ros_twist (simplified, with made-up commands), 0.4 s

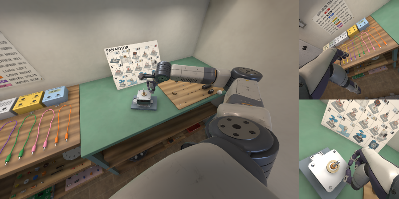R 512 -342 81, -2 10 -99, 95 -31 -5, 5, tips 17 33 106, 20 60 108, 7 45 64, -10 42 57, -22 42 52. L 380 400 304, 0 0 -100, -100 0 0, 96, tips 15 12 123, 21 -106 124, 4 -106 125, -13 -107 122, -28 -104 102. Base. Camera 114 -47 529, 55 -40 -73, -59 -81 0

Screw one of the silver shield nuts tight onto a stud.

right_twist: {linear: {x: 0.003, y: 0.003, z: -0.004}, angular: {x: 0.02, y: -0.12, z: 1.05}}
right_gripper: {position: 0.004}
right_thumb: {thumb_x: 0.000, thumb_y: 0.000, thumb_z: 0.000}
right_index: {index_x: -0.003, index_y: 0.001, index_z: 0.000}
right_middle: {middle_x: 0.000, middle_y: 0.000, middle_z: 0.012}
right_ring: {ring_x: 0.000, ring_y: -0.002, ring_z: 0.012}
right_little: {little_x: 0.000, little_y: -0.003, little_z: 0.009}
left_twist: {linear: {x: 0.000, y: 0.000, z: 0.000}, angular: {x: 0.00, y: 0.00, z: 0.00}}
left_gripper: {position: 0.096}
left_thumb: {thumb_x: 0.000, thumb_y: 0.000, thumb_z: 0.000}
left_index: {index_x: 0.000, index_y: 0.000, index_z: 0.000}
left_middle: {middle_x: 0.000, middle_y: 0.000, middle_z: 0.000}
left_ring: {ring_x: 0.000, ring_y: 0.000, ring_z: 0.000}
left_little: {little_x: 0.000, little_y: 0.000, little_z: 0.000}
cmd_vel: {linear: {x: 0.000, y: 0.000}, angular: {z: 0.000}}
